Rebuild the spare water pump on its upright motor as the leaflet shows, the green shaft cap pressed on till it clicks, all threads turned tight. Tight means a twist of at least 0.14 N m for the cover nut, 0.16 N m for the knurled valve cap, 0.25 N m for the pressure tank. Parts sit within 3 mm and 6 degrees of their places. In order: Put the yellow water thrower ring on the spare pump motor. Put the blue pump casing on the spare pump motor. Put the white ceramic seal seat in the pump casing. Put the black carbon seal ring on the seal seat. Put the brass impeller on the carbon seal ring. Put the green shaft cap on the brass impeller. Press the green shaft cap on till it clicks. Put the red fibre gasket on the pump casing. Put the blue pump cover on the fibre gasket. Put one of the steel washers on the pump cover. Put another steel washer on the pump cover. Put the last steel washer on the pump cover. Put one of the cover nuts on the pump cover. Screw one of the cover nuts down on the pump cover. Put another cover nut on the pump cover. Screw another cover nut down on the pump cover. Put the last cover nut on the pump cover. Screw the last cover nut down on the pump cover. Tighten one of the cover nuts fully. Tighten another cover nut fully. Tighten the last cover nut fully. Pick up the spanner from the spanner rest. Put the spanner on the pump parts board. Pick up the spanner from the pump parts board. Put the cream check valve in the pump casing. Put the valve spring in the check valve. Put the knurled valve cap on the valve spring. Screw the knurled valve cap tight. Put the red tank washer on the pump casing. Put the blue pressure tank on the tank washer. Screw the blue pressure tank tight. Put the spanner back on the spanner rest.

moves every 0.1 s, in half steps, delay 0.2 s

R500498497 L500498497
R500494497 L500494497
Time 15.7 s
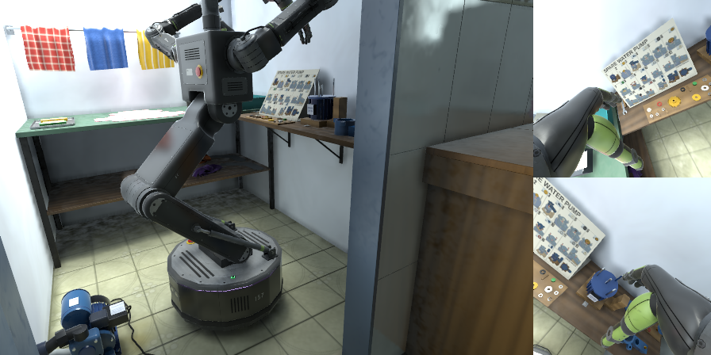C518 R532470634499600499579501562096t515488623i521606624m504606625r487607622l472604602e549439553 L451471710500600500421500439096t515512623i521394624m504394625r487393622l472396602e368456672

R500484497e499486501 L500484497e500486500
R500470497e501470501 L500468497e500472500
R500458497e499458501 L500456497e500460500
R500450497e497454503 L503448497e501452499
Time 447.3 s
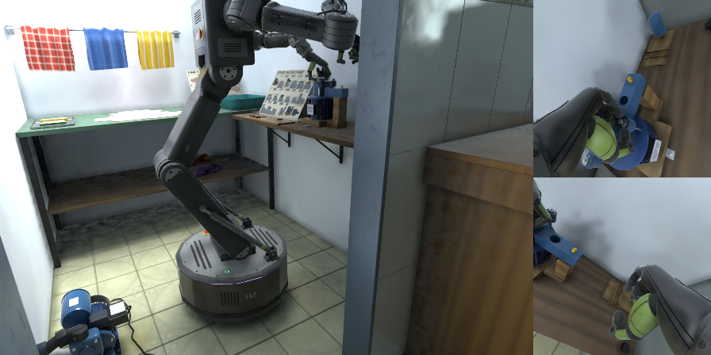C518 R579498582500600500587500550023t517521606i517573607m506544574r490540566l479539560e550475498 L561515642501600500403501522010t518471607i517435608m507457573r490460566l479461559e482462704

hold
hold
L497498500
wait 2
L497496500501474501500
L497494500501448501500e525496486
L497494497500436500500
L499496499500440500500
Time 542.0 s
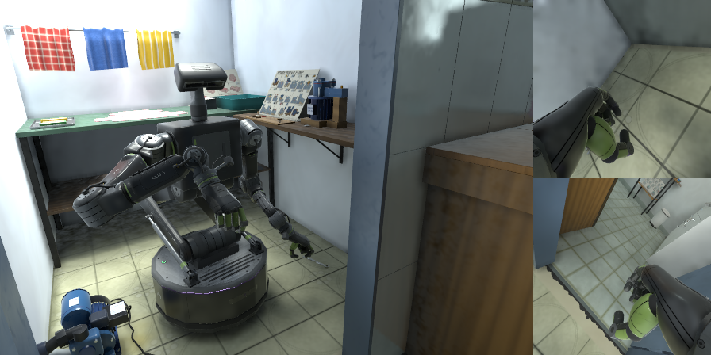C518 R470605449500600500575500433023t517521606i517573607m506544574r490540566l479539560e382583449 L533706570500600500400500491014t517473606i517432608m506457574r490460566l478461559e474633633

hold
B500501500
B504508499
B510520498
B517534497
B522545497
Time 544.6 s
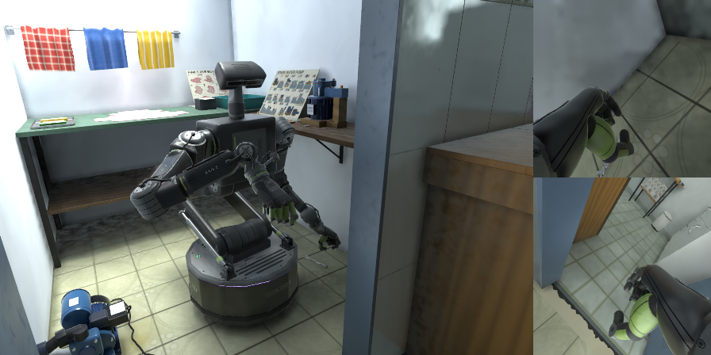C518 R504605457500600500573500432023t517521606i517573607m506544574r490540566l479539560e415583459 L569712598498600498404498471014t517473606i517432608m506457574r490460566l478461559e505629647

L496530571500478503500
L492530560500480503500
L493532555500482500500
L491536553500482500500
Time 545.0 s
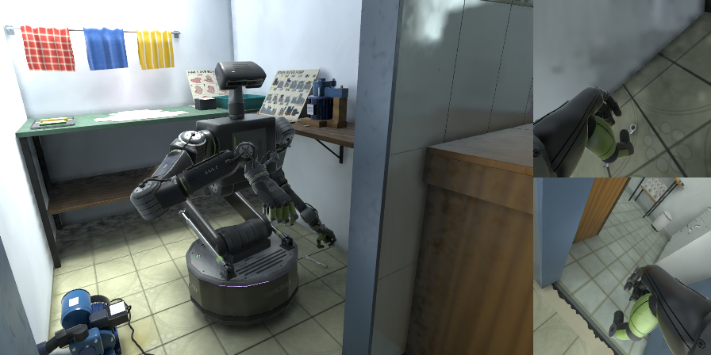C518 R504605457500600500573500432023t517521606i517573607m506544574r490540566l479539560e415583459 L568718613497600497411496455014t517473606i517432608m506457574r490460566l478461559e503627650

L489538550500482503500
L489538548500482503500
L488540546501482501500e502506490
L488540546501482501500
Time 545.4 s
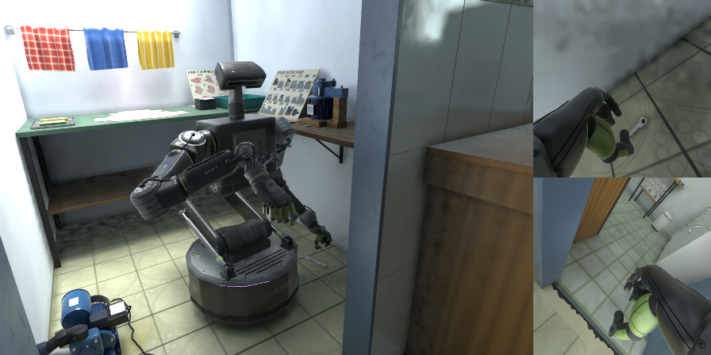C518 R504605457500600500573500432023t517521606i517573607m506544574r490540566l479539560e416583459 L565727624496600496417494444014t517473606i517432608m506457574r490460566l478461559e501628648

L489540548499482501500
L488538546499482501500
L488534540501486501500
L491526532501488501500
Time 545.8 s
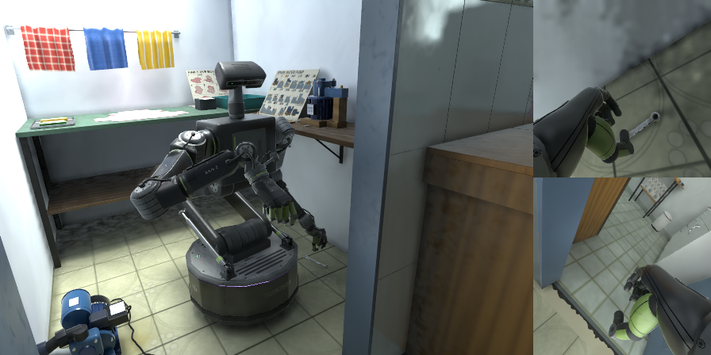C518 R504605457500600500573500432023t517521606i517573607m506544574r490540566l479539560e416583459 L563736634495600495426493433014t517473606i517432608m506457574r490460566l478461559e502630646

L496514520
hold
hold
hold
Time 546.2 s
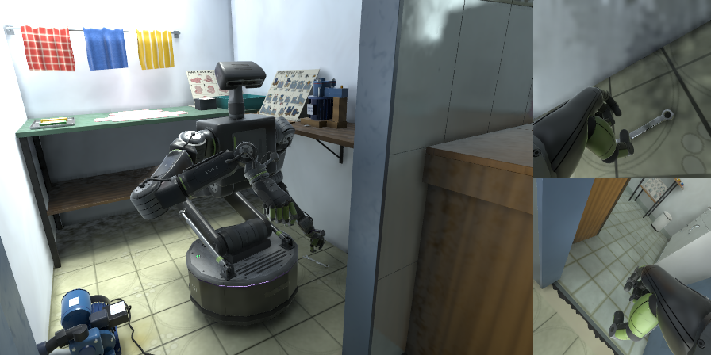C518 R504605457500600500573500432023t517521606i517573607m506544574r490540566l479539560e415583459 L561739639495600495429493430014t517473606i517432608m506457574r490460566l478461559e503631644

hold
hold
L500500497
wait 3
L499514499501502499500e513504496
L496528498504504496500e520510490
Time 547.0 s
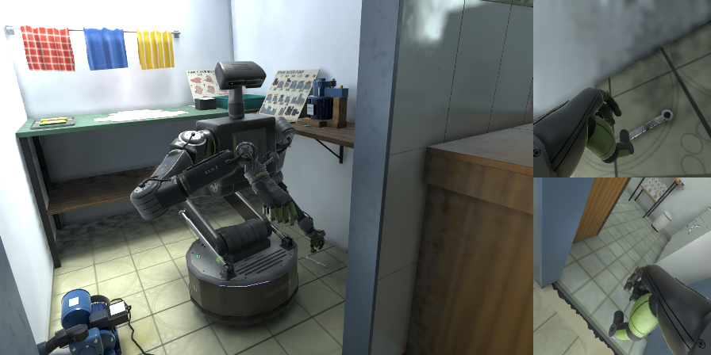C518 R504605457500600500573500432023t517521606i517573607m506544574r490540566l479539560e415583459 L561740638495600495429493430014t517473606i517432608m506457574r490460566l478461559e503631644

L493534498505504493500e518514478
L490536498503504495500
L490534495504506496500
L493530495504506496500
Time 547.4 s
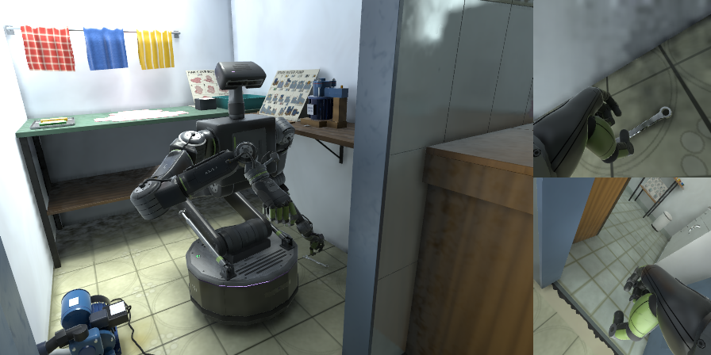C518 R504605457500600500573500432023t517521606i517573607m506544574r490540566l479539560e416583459 L560746638498600498427497431014t517473606i517432608m506457574r490460566l478461559e507634640

L496518498
hold
hold
hold
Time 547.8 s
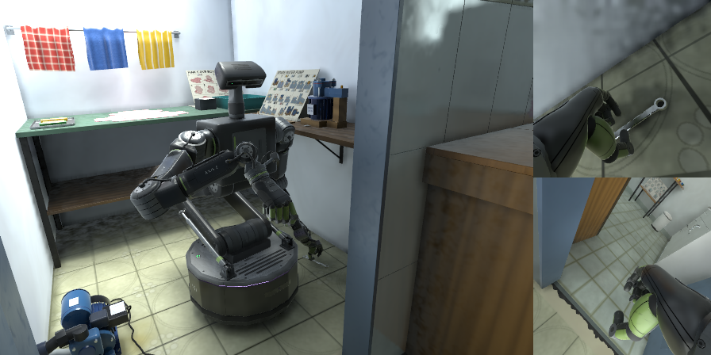C518 R504605457500600500573500432023t517521606i517573607m506544574r490540566l479539560e415583459 L559751638500600500425500434014t517473606i517432608m506457574r490460566l478461559e508636635

hold
L499510501
L499520501
L500520500
L500518503
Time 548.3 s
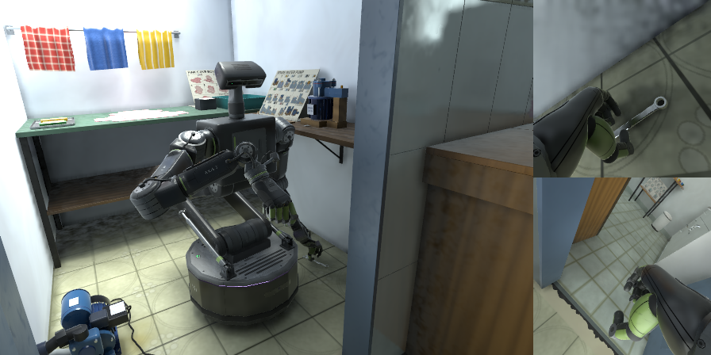C518 R504605457500600500573500432023t517521606i517573607m506544574r490540566l479539560e415583459 L559754638500600500425500433014t517473606i517432608m506457574r490460566l478461559e510637633

L501516501
L500512500
L500506500
hold
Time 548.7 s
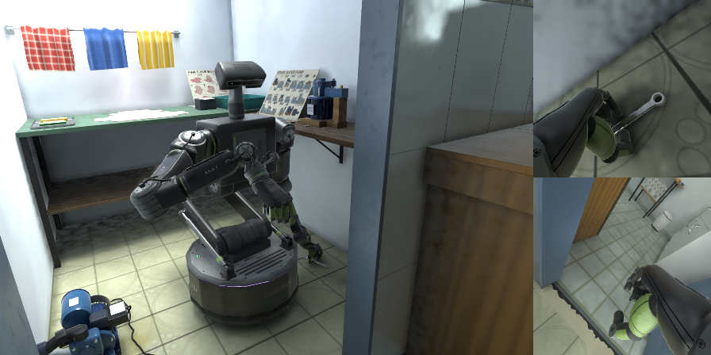C518 R504605457500600500573500432023t517521606i517573607m506544574r490540566l479539560e415583459 L559757638500600500425500434014t517473606i517432608m506457574r490460566l478461559e514639629

hold
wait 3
L499500501
hold
hold
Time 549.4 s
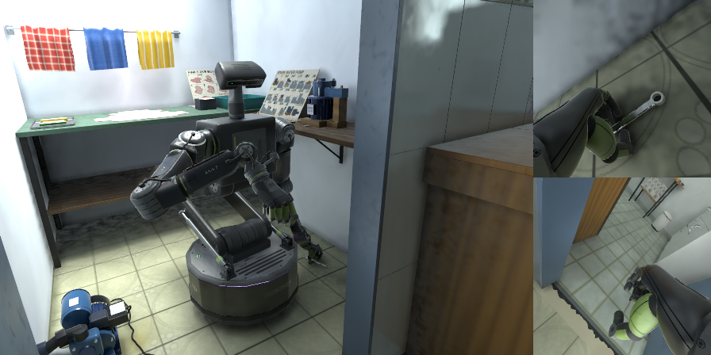C518 R504605457500600500573500432023t517521606i517573607m506544574r490540566l479539560e415583459 L559757638500600500425500433014t517473606i517432608m506457574r490460566l478461559e514639628

hold
L500502500
hold
hold
hold
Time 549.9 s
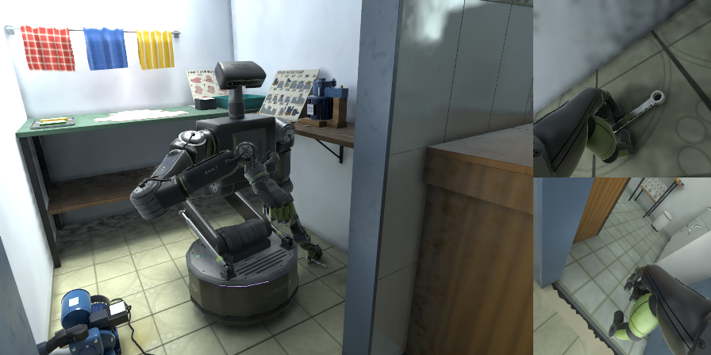C518 R504605457500600500573500432023t517521606i517573607m506544574r490540566l479539560e415583459 L559757638500600500425500434014t517473606i517432608m506457574r490460566l478461559e515639628

L500502500
L500504500
hold
hold
Lt500496501i500504501
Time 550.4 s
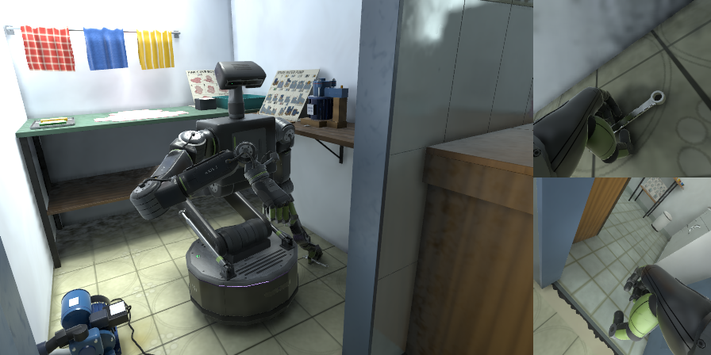C518 R504605457500600500573500432023t517521606i517573607m506544574r490540566l479539560e415583459 L559758638500600500425500433014t517474606i517433607m506457574r490460566l478461559e515639627

hold
hold
Lt501497500i501505500
Lt501497500
Lt501497500i501505500
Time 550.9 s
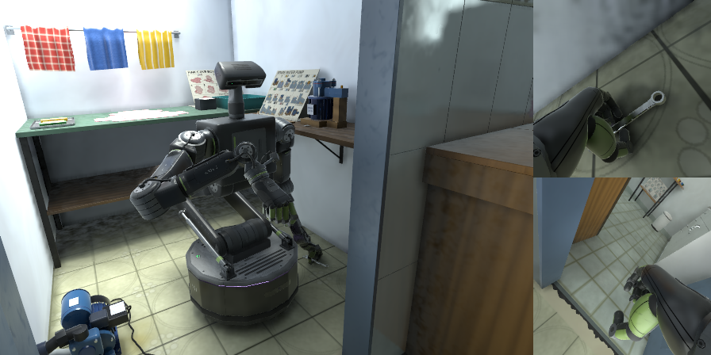C518 R503605457500600500573500432023t517521606i517573607m506544574r490540566l479539560e415583459 L559758638500600500425500433010t517472607i518436608m506457574r490460566l478461559e515639628

Lt500502500i500504501
Li500504501
Li500504500
Li500504500
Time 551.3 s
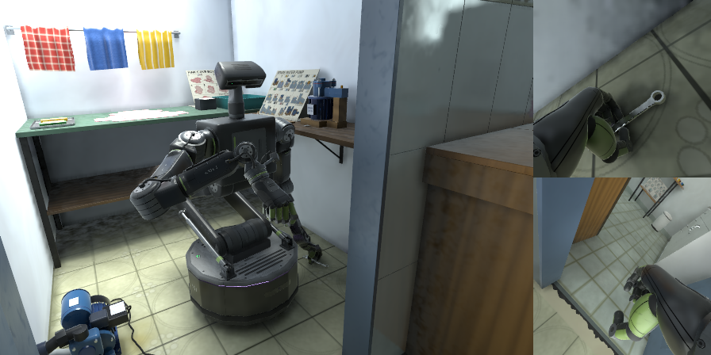C518 R504605457500600500573500432023t517521606i517573607m506544574r490540566l479539560e415583459 L559758638500600500425500433007t517471606i518441607m506457574r490460566l478461559e515639627

Li500504500
Li500504501
Li500504500
Li500505500
hold
L497504494t500498500i500501500
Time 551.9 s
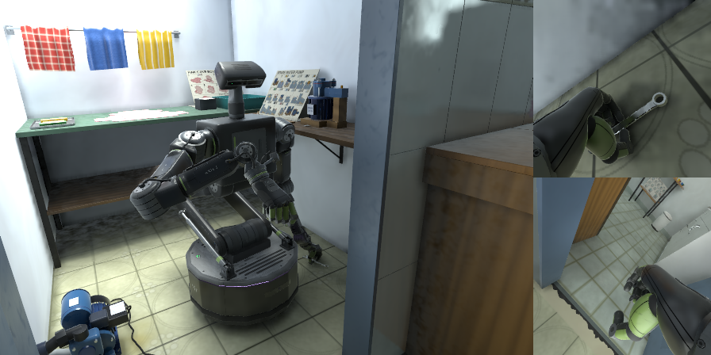C518 R504605457500600500573500432023t517521606i517573607m506544574r490540566l479539560e415583459 L559758639501600500425501433007t517473606i519444608m506457574r490460566l478461559e515639628

Lt501495499i501503498m500500498r500500498l500500499
Lt501493498i501505497m500500497r500500497l501500497
Lm500500497
Lt500499499i500503499m500500497r500500497
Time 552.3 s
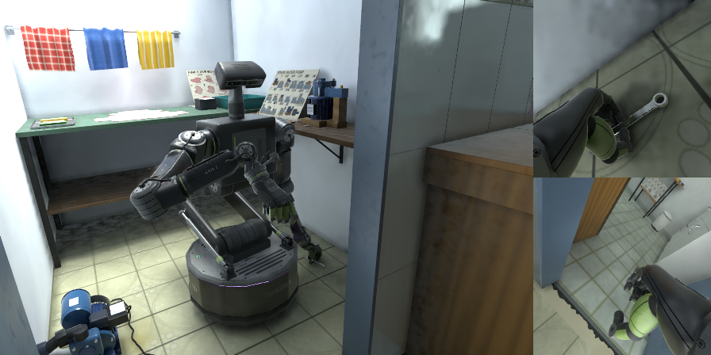C518 R504605457500600500573500432023t517521606i517573607m506544574r490540566l479539560e415583459 L559758639500600500425500433002t518469606i519445607m506457572r490460564l479461557e515639627

Lm500500497r500500497l500499498
Lm500500497
Lr499499498
hold
L497498497
L497490497
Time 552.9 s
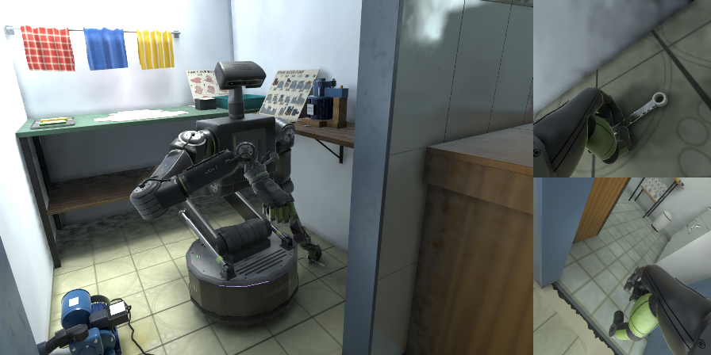C518 R504605457500600500573500432023t517521606i517573607m506544574r490540566l479539560e415583459 L559758638500600500425500433003t518469605i519445607m506457568r490459560l479460555e515639627

L499484499
L500478500t500498499i501505498m500499500
L501476499
L500476500
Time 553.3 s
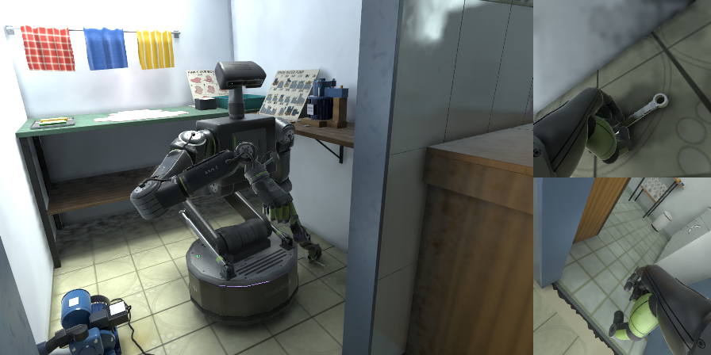C518 R504605457500600500573500432023t517521606i517573607m506544574r490540566l479539560e415583459 L559755638500600500425500433003t518469606i519445607m506457568r490459560l479460555e511638631

hold
L499494501
hold
hold
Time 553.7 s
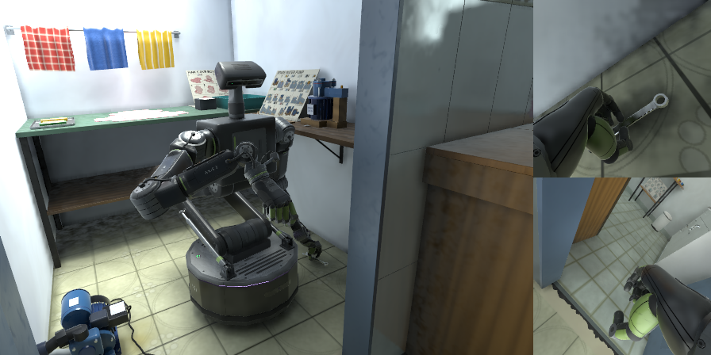C518 R504605457500600500573500432023t517521606i517573607m506544574r490540566l479539560e415583459 L559752638500600500425500433003t518469606i519446608m506456568r490459560l479460555e508636634

L501484499
L501470499e485484532
L500464500e489480542
L500464500e489480539
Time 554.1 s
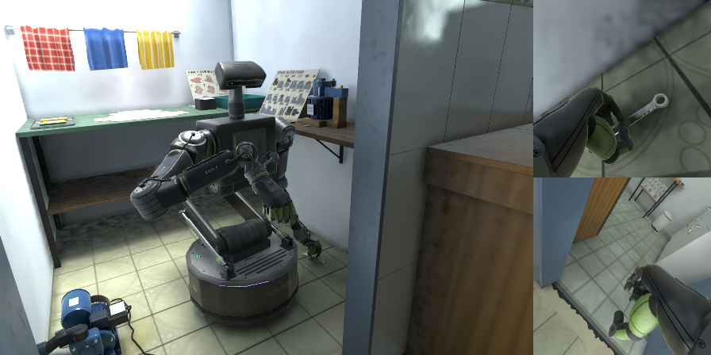C518 R504605457500600500573500432023t517521606i517573607m506544574r490540566l479539560e415583459 L559750638500600500425500433003t518469606i519446608m506456568r490459560l479460555e507635638

L500462500e487480533
L500462500
L500464500
L500470500
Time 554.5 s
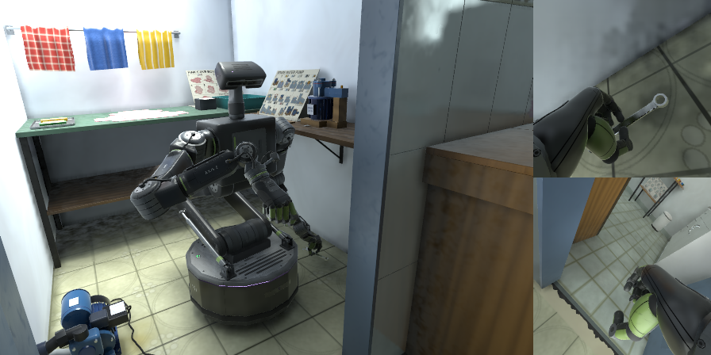C518 R504605457500600500573500432023t517521606i517573607m506544574r490540566l479539560e415583459 L559741638500600500425500433003t518469606i519446608m506456568r490459560l479460555e504630645

L500482500
hold
hold
hold
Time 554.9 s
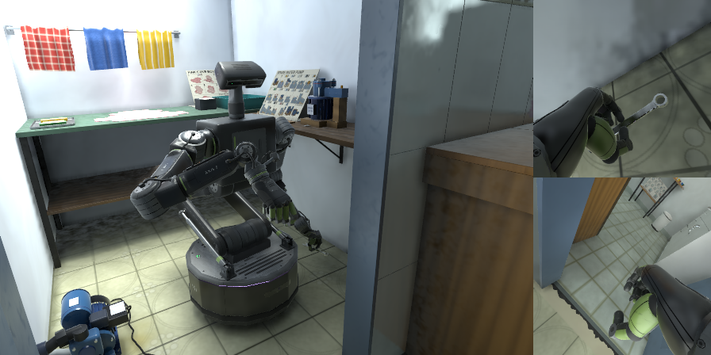C518 R504605457500600500573500432023t517521606i517573607m506544574r490540566l479539560e415583459 L559737638500600500425500433003t518469606i519446608m506456568r490459560l479460555e502628648

B498496500
B493486500
B487472501
B481460501
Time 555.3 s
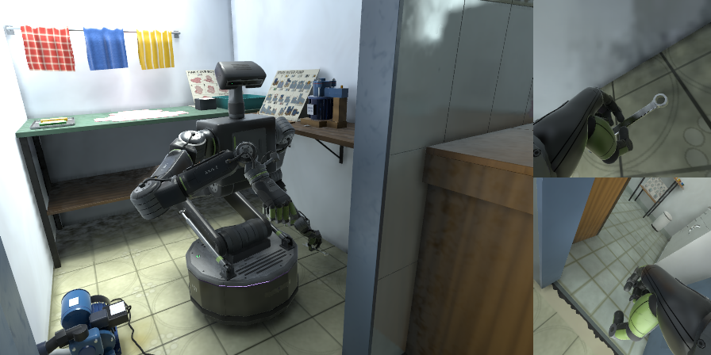C518 R503605457500600500573500432023t517521606i517573607m506544574r490540566l479539560e413583458 L558737638500600500425500433003t518469606i519446608m506456568r490459560l479460555e500628647

B478452501
B477450501
B478453501
B482462501
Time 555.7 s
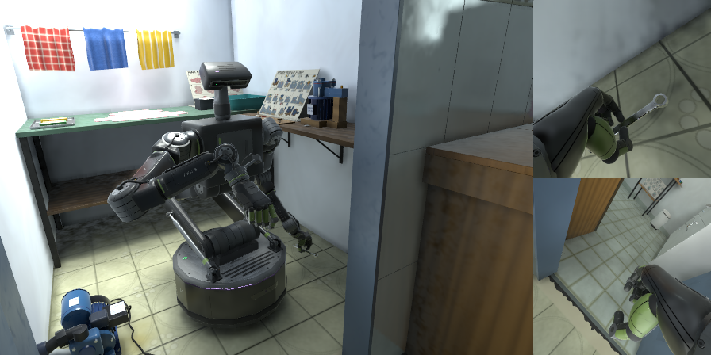C518 R484605452500600500573500432023t517521606i517573607m506544574r490540566l479539560e393583453 L539737633500600500426500433003t518469606i519446608m506456568r490459560l479460555e479628642

B488475500
B495489500
hold
Lt499498499i501506497
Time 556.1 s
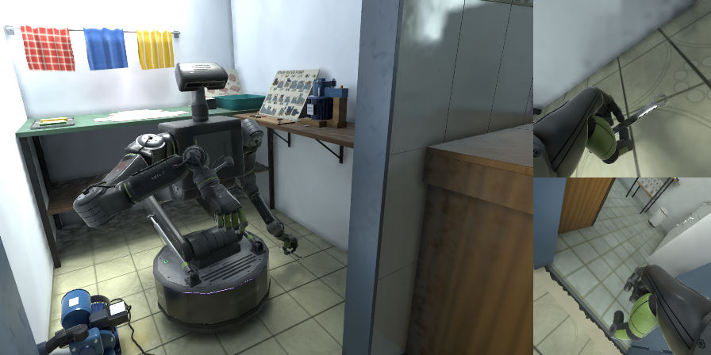C518 R468605448500600500574500432023t517521606i517573607m506544574r490540566l479539560e381583450 L523736629501600500426500433003t518469606i519446608m506456568r490459560l479460555e466629639

hold
hold
hold
Lt500495497i501506497m500500498r500499498l500499498
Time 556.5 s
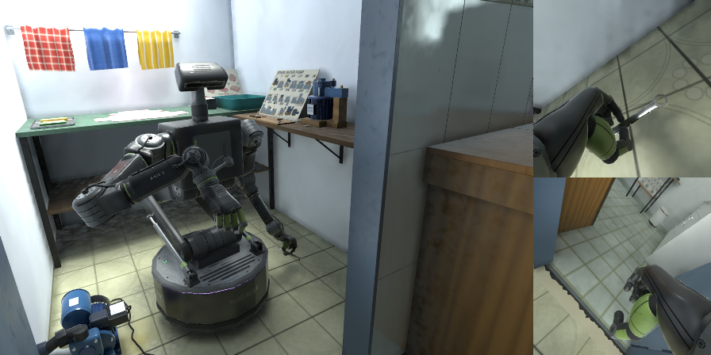C518 R469605448500600500574500432023t517521606i517573607m506544574r490540566l479539560e381583450 L524737630500600500426500433003t517469607i519447608m506456568r490459560l479460555e467628639

hold
Lt500493496i501507496m500500497r500499498
Lm500500497r500499498l500499498
L500500500
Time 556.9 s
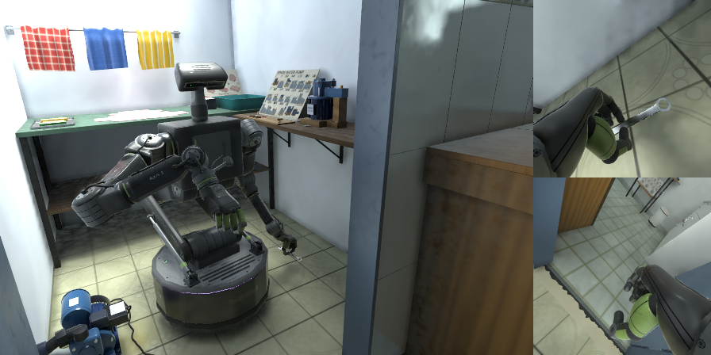C518 R469605448500600500574500432023t517521606i517573607m506544574r490540566l479539560e381583450 L523737630500600500426500433002t517468608i519447607m507456566r490458559l478459553e467628639

L500510500
L500522500
L500526500
L501526499t500494494i501507497m500499499r500499499
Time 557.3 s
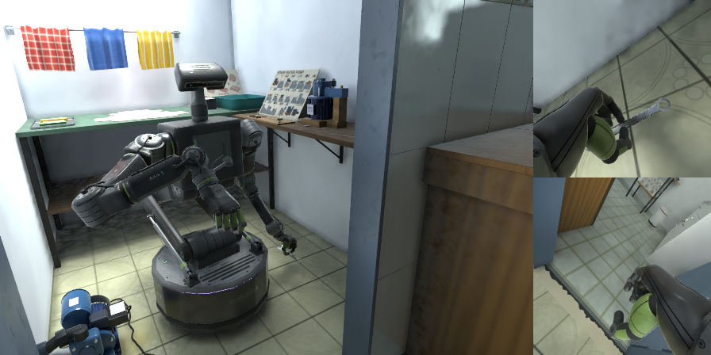C518 R469605448500600500574500432023t517521606i517573607m506544574r490540566l479539560e381583450 L523738630500600500426500433001t517468608i519447607m507456564r490458557l478458552e467630637

L500528500
L500528500
L500526500
L500526500
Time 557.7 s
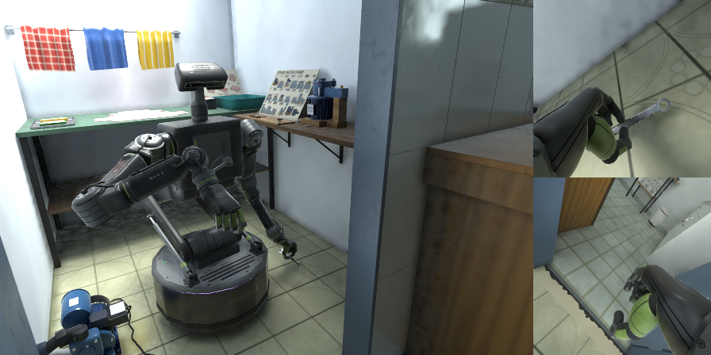C518 R469605448500600500574500432023t517521606i517573607m506544574r490540566l479539560e381583450 L523745630500600500426500433002t517468608i519447607m507455563r490457556l478458551e470633632

L500526500
L501526501
L501524501
L500520500
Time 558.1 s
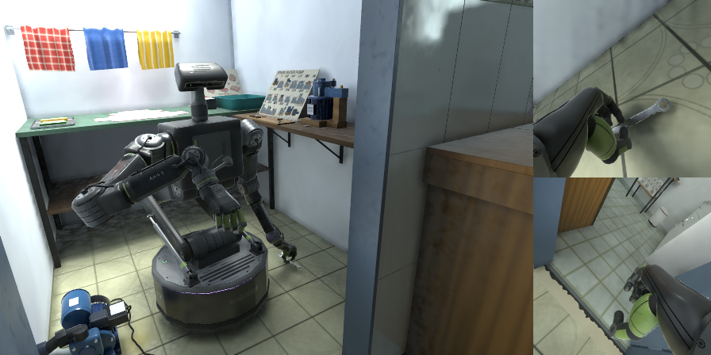C518 R469605448500600500574500432023t517521606i517573607m506544574r490540566l479539560e381583450 L523751630500600500426500433002t517468608i519447607m507455563r490457556l478458551e474636627

L500516500
L500512500
L500510500
L500510500
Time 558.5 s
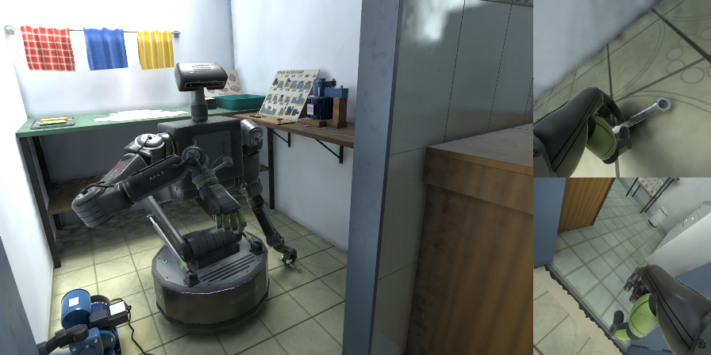C518 R469605448500600500574500432023t517521606i517573607m506544574r490540566l479539560e381583450 L523755630500600499426500433002t517468608i519447607m507455563r490457556l478458551e477638622

hold
hold
hold
Lt500497498i501505498
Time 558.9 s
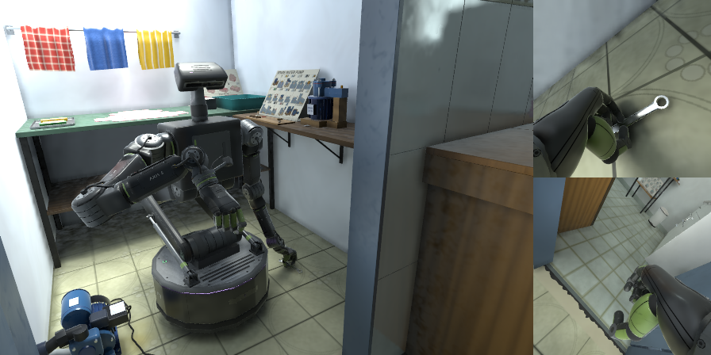C518 R469605448500600500574500432023t517521606i517573607m506544574r490540566l479539560e381583450 L523757630500600499426500433002t517467607i519445608m507455563r490457556l478458551e479639621

L499498499t500500501i500501500
L499496499t500503500i500499499
L499494499t500505500i500496499
Lt500510499i499487498m500501503r500501502l500500501
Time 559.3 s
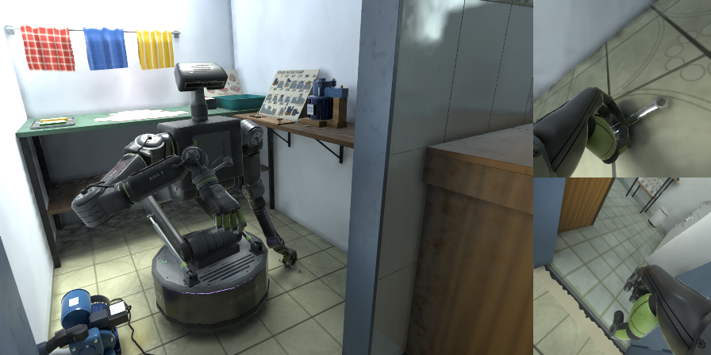C518 R469605448500600500574500432023t517521606i517573607m506544574r490540566l479539560e381583450 L523757630500600500426500433002t517467608i518444609m507455563r490457556l478458551e478638621

Lt500506499m500501506r500500504l501502505
Lt500501500i499493500r500501505l500501503
Lt500498500m500500506r500501503l501502505
L501498499t500502500i500497500m500500506r500503504l501501504
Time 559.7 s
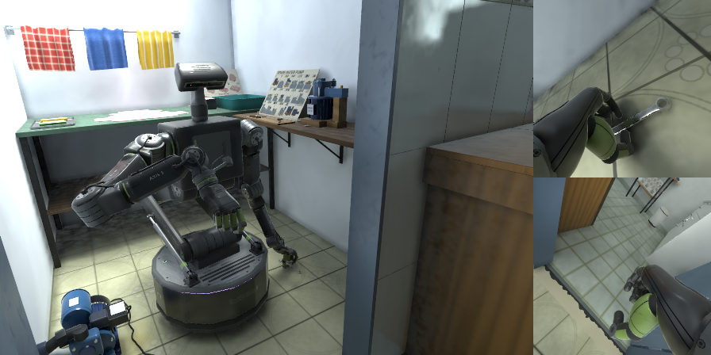C518 R469605448500600500574500432023t517521606i517573607m506544574r490540566l479539560e381583450 L523756629500600500426500433016t517475607i517432607m507456568r490458560l478460555e478638622

L506490492i500497500
L512484484501502499500r500502503l500500502
L521488473m500500501r500500502l500500501
L528496462501502499500l500500501
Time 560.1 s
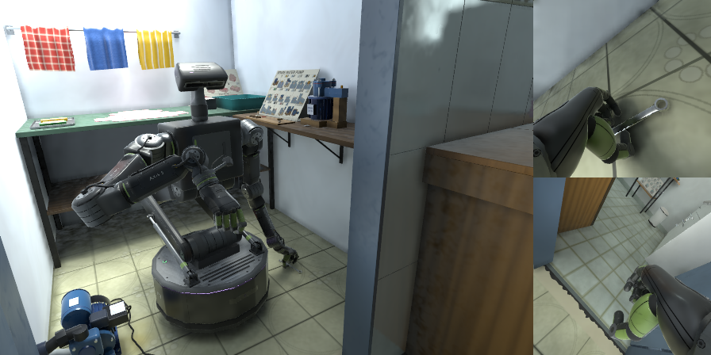C518 R469605448500600500574500432023t517521606i517573607m506544574r490540566l479539560e381583450 L524755628500600500426500433019t517477607i517430608m507456573r490460564l479461558e477638623

L534498457501504499500r500499501
L532500458r500499501
L529500461501504499500
L523500466
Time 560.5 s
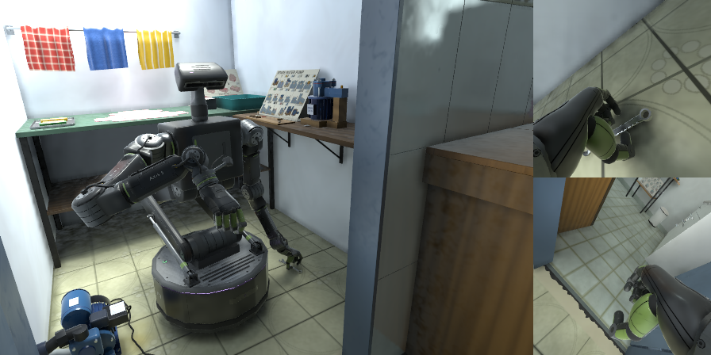C518 R469605448500600500574500432023t517521606i517573607m506544574r490540566l479539560e381583450 L530754620502600501424502435019t517477607i517430608m507456574r490460565l479461560e480639618

L512498481
hold
L500500500
hold
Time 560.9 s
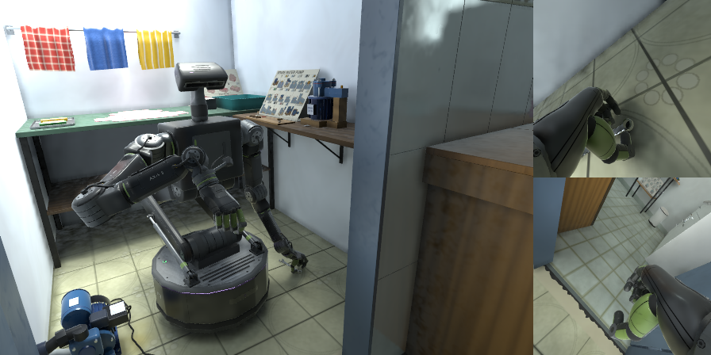C518 R469605448500600500574500432023t517521606i517573607m506544574r490540566l479539560e381583450 L534754615502600501423502436019t517477607i517430608m507456574r490460566l479461560e482640615

hold
L500506500
L500512500
L501512499
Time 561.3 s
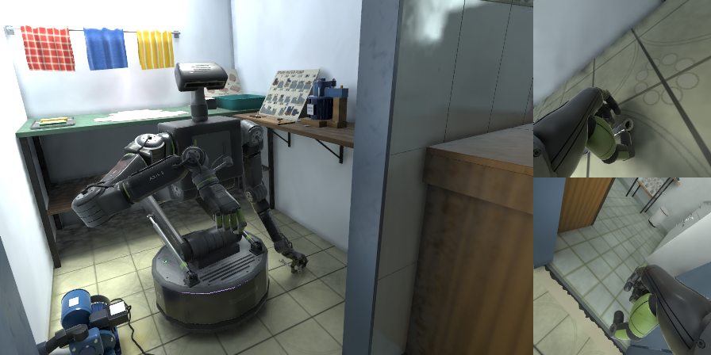C518 R469605448500600500574500432023t517521606i517573607m506544574r490540566l479539560e381583450 L534754615502600501423502436019t517477607i517430608m507456574r490460566l479461560e483640614

L500510500
L500508500
L499508501
hold
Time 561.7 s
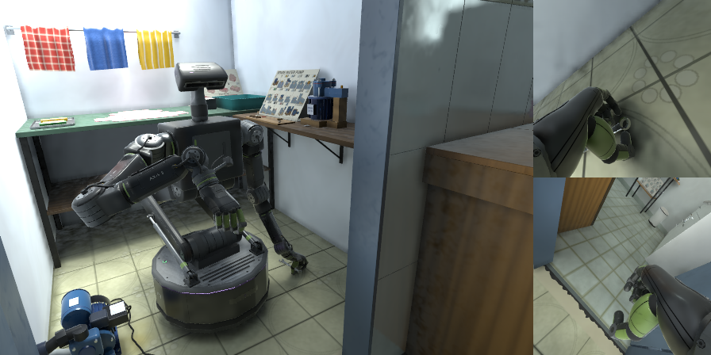C518 R469605448500600500574500432023t517521606i517573607m506544574r490540566l479539560e381583450 L534757615502600501423502436019t517477607i517430608m507456574r490460566l479461560e486641611

L500502500
hold
Li499500500
Lt500500501
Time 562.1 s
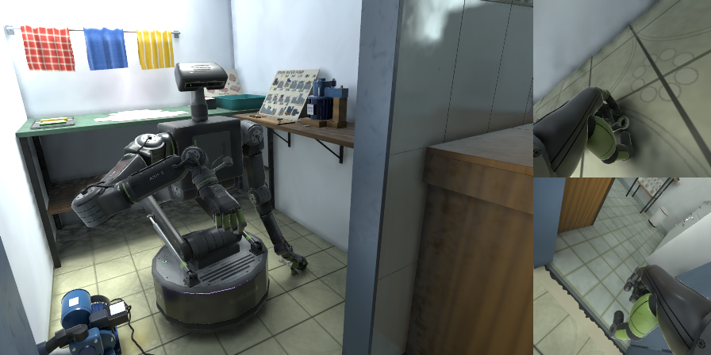C518 R469605448500600500574500432023t517521606i517573607m506544574r490540566l479539560e381583450 L534758615502600501423502436019t517477606i517430608m507456574r490460566l479461560e487641609

L500502500
L500504500
Lt500499501
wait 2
Lt501495501i501505501
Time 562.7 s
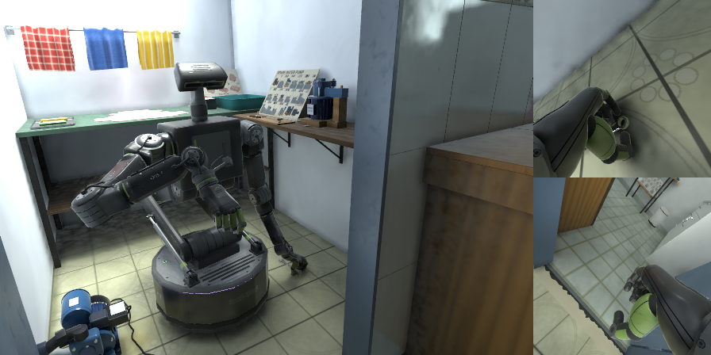C518 R469605448500600500574500432023t517521606i517573607m506544574r490540566l479539560e381583450 L534758615502600501423502436019t516477606i517430607m507456574r490460566l479461560e487641609

hold
hold
L499504501i500505500
Li500505500
Lt501500500i500505500
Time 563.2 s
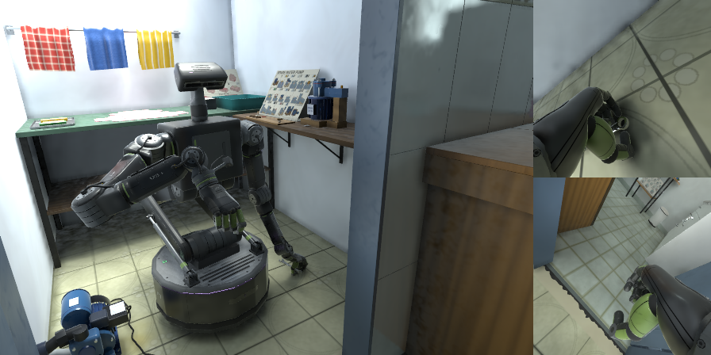C518 R469605448500600500574500432023t517521606i517573607m506544574r490540566l479539560e381583450 L535758615502600501423502436016t516476606i518434608m507456574r490460566l479461560e487641609

Lt500501500i500505500
Li500505500
Lt500501501
L497502500503502500500i500504501
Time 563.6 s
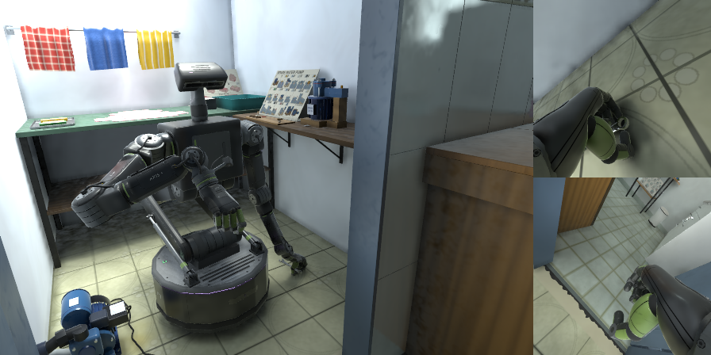C518 R469605448500600500574500432023t517521606i517573607m506544574r490540566l479539560e381583450 L535758615502600501423502436014t517476605i518439607m507456574r490460566l479461560e487641609

Li500504501
Li501505501
L497504500500500500500i501505500
Li501505500
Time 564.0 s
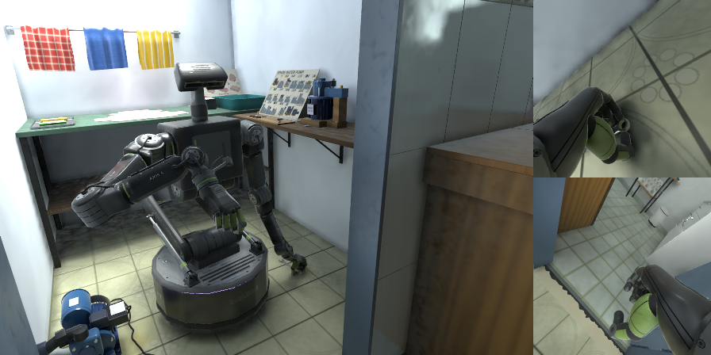C518 R469605448500600500574500432023t517521606i517573607m506544574r490540566l479539560e381583450 L535758615502600502423503437013t517477606i518443608m507456574r490460566l479461560e487641609

Li500505500
Lt500498500i500501499
Lt500496499i500503498m500500498r500500498l500500498
Lt501494499i501504497m500500497r500500497l501500497
hold
